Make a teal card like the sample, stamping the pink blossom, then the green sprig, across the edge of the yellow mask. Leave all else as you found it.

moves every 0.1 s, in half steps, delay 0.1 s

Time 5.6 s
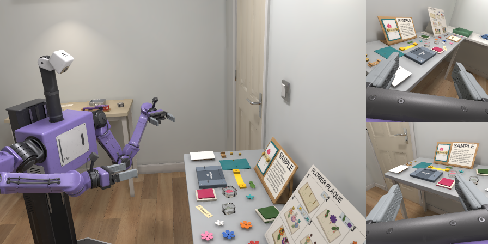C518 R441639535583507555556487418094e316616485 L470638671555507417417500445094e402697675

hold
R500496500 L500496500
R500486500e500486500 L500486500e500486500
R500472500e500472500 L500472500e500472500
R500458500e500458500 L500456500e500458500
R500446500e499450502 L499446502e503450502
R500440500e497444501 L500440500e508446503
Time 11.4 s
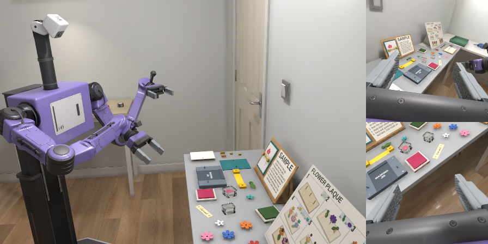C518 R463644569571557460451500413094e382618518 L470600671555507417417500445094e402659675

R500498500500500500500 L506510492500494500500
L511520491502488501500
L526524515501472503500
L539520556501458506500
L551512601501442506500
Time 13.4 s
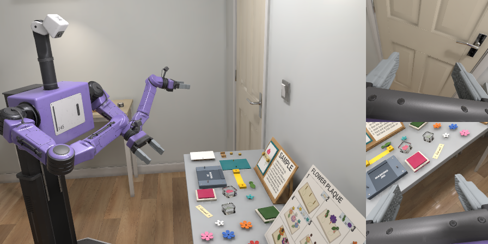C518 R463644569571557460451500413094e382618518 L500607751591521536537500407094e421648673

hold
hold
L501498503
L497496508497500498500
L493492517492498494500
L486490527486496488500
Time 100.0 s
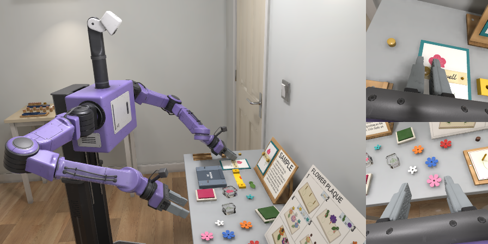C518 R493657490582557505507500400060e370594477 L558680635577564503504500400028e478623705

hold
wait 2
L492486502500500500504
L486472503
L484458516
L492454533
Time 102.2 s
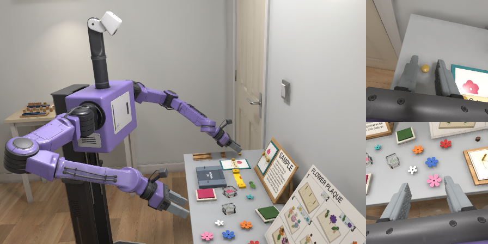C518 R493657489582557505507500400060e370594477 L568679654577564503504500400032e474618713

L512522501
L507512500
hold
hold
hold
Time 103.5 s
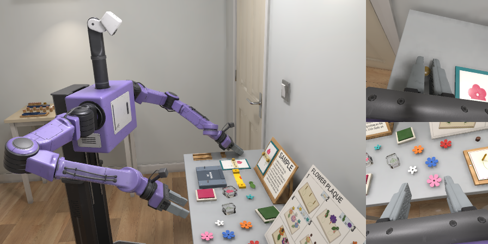C518 R493657490582557505507500400060e370594477 L570682654576565503504500400015e474620711

L493460475
L486452454
L476450425e519502476
L471454405
L467472390
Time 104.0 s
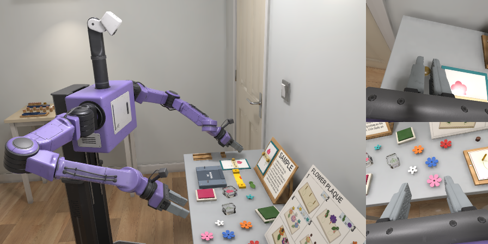C518 R493657490582557505506500400060e370594477 L567673645576565503504500400015e477619708

L465492386
L464516390
L470530403
L477538428
L484536453
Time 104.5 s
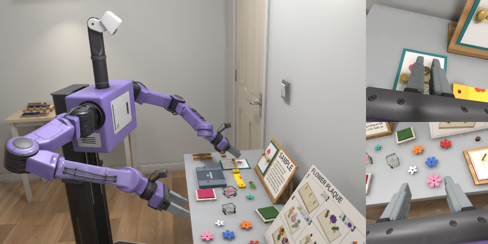C518 R493657489582557505506500400060e370594477 L560674622576565503504500400015e484623694

L492524477
hold
hold
hold
L500502500e496508499
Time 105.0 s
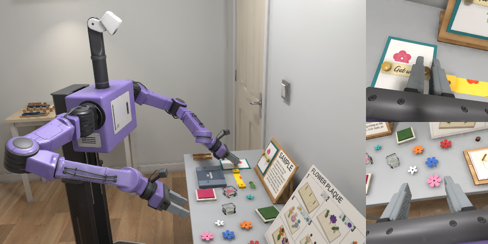C518 R493657490582557505507500400060e370594477 L559678617576565503504500400015e485625691

L501506498
L501510498
L498512499
L498512499
L500510500
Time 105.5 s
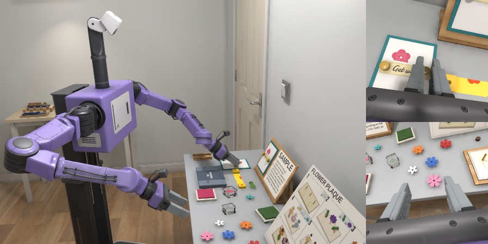C518 R493657490582557505507500400060e370594477 L559680617576565503504500400015e484626690

hold
hold
hold
L499500502500500500513
hold
L500500500
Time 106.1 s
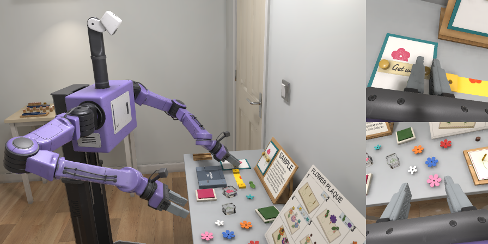C518 R493657490582557505507500400060e370594477 L559680617576565503504500400028e484626690

hold
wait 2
L490484500
L483470500501500503500
L478458500499500512500
L478460500500500524500
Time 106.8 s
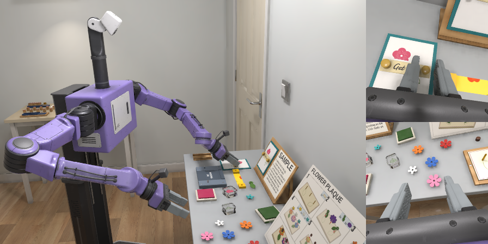C518 R493657490582557505507500400060e370594477 L557677617576565503504500400028e485624692

L488474499499500540500
L497492501498500555500
L504502501499500565500
L507506500498500569500
L506506499497500571500e525480442
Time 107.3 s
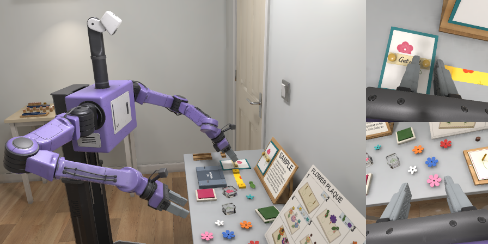C518 R493657490582557505507500400060e370594477 L556674617548588503504501400028e489618687

L504504498497500568500
L501502498497500561500
L501500498497500549500
L500498500498500530500
hold
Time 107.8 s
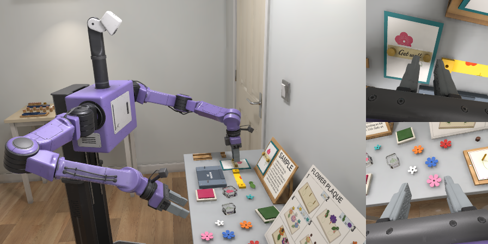C518 R493657489582557505506500400060e370594477 L556674617503600500504500400028e494613673

hold
hold
hold
hold
hold
L502506501500500500472
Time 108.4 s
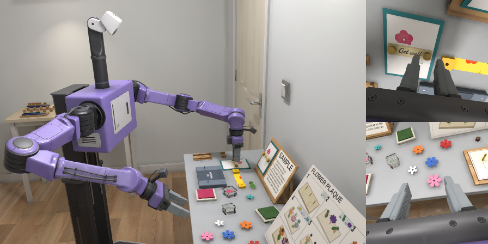C518 R493657489582557505507500400060e370594477 L556674617500600500504500400028e494613673

L502512501
L500520500
L501522498
L501524498
L503524499
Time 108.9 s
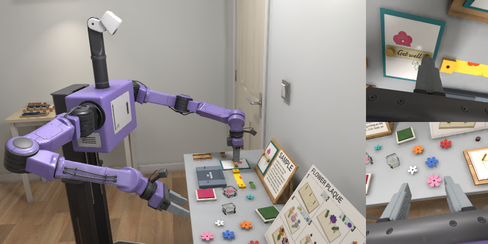C518 R493657490582557505507500400060e370594477 L557678617500600500504500400000e494615671

L500526500
L500526500
L500526500
L499530502
L499536502
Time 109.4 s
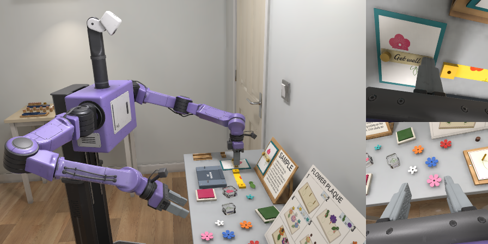C518 R492656490582557505507500400060e370594477 L557681617501600500504500400000e493616670

L499540502
hold
hold
hold
L501542503
hold
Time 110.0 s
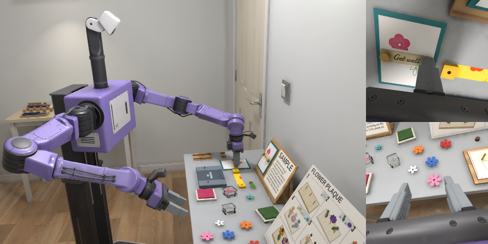C518 R492656490582557505507500400060e370594477 L557681617501600500504500400000e493616670

L501544503
L501546503
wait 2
L501532503
L508508498499500502510
L508508498499500502505
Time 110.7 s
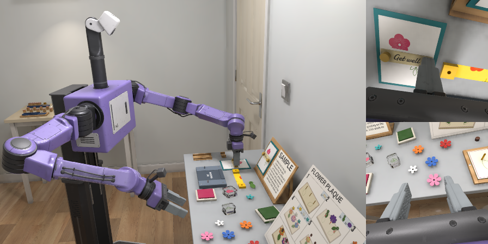C518 R492656489582557505507500400060e370594477 L557681617501600500504500400000e493616670

L508508498500500500500
L502510501
hold
hold
L501504503
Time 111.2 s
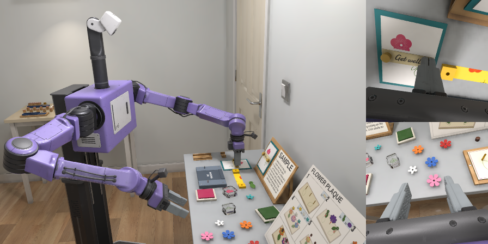C518 R493656489582557505506500400060e370594477 L558681616501600500504500400000e494616670

L501494506
L499484519
L498476538
L495478560
L495488577
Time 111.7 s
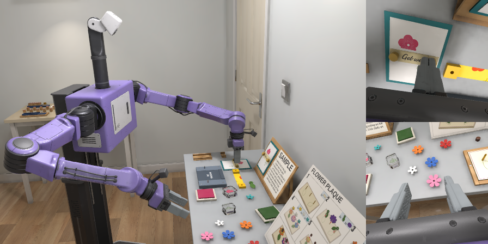C518 R493657489582557505507500400060e370594477 L557678622501600500504500400000e493614676

L496502575
L497514561501500503500
L498524538
L499526516
L499528504
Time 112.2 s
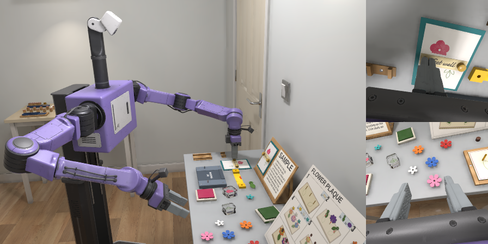C518 R493657490582557505507500400060e370594477 L557681634500600500504500400000e491615685

L500528500
L500534500
L500540500
L500546500
L500552500
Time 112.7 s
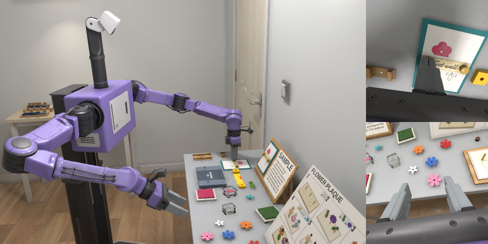C518 R492656490582557505507500400060e370594477 L557681634501600500504500400000e491616684

L500554500
hold
L510508500499500502500
hold
L510510500
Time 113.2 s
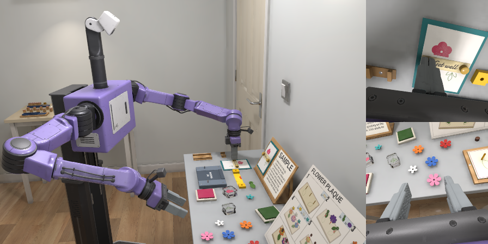C518 R492657489582557505507500400060e370594477 L558681634501600500504500400000e491615684

L503510499500500500500
L499510502
L501510503
R504502501 L501508503
L501500503
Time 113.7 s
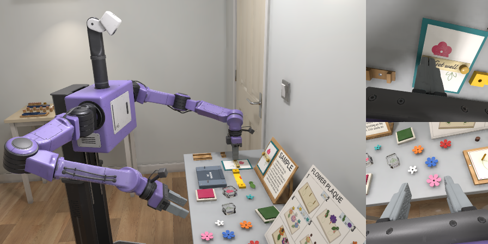C518 R493657489582557505506500400060e370594477 L558681633501600500504500400000e491615684

L501492503
L501484503
L499478502
L498482499
R498500499
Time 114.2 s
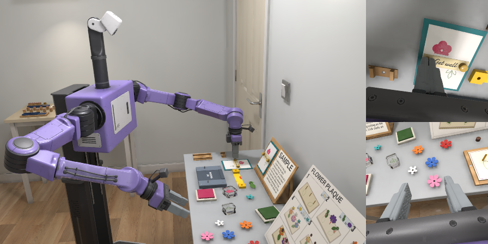C518 R493657490582557505507500400060e371594477 L558678634501600500504500400000e491614685

R498500499 L499498497
hold
hold
L494490498501500488540
L486478495501500474540
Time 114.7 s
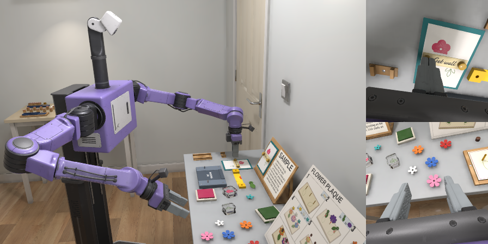C518 R493657489582557505507500400060e370594477 L558677634502600500504500400020e491613686

L477464491502500458540
R499500502 L470452491501500450530
L466446489503500443500
L465444488502500441500e469496559
L464442485502500441500e471498548
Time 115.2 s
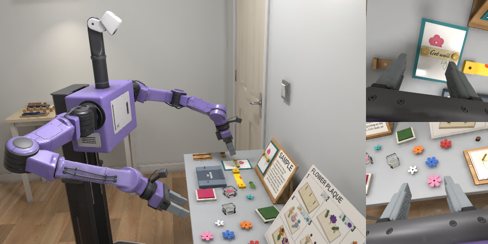C518 R493657490582557505507500400060e370594477 L552667632540592502505501400070e485613701

L464440485502500441500e475498539
L463440487501500442500
L463442487503500443500
L467448487503500451500
L475456490501500460500
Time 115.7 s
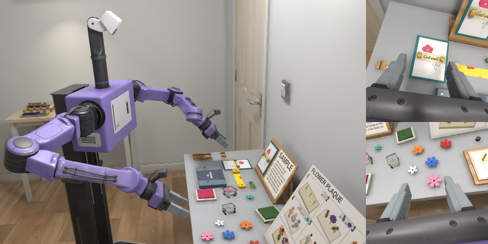C518 R493657490582557505507500400060e370594477 L544654629575566504505500400070e481612707

L485472494501500474500
hold
hold
hold
hold
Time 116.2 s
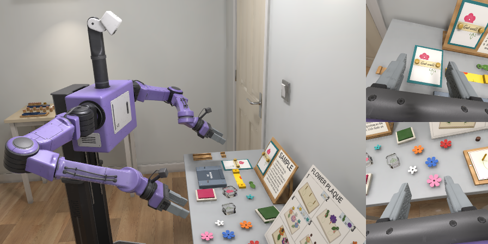C518 R493657490582557505507500400060e370594477 L542651628582557504505500400070e481611708

hold
hold
hold
hold
hold
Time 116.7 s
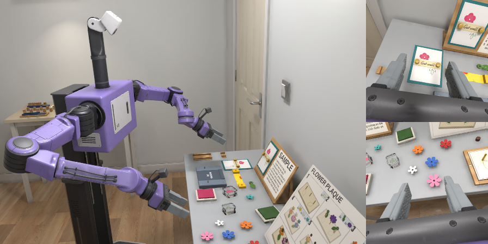C518 R493657490582557505507500400060e370594477 L542651628582557504505500400070e481611708

hold
hold
hold
hold
hold
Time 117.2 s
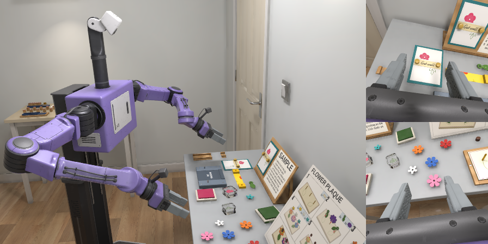C518 R493657490582557505507500400060e370594477 L542651628582557504505500400070e481611708

done
